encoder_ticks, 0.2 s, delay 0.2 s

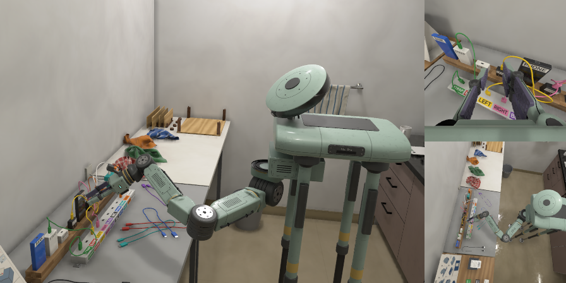R joints -59 87 75 107 -36 -83 113, 892 138 993, 79 34 -52, 40 -92 0, 30. Torso joints 617. Base. Camera 281 1556 1734, 10 -94 -31, -99 -12 4
1379,3035,2902,3269,1634,1108,3328,30,617,0,0,2048

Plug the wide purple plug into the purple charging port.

1572,3082,2880,3152,1549,877,3183,30,617,0,0,2048
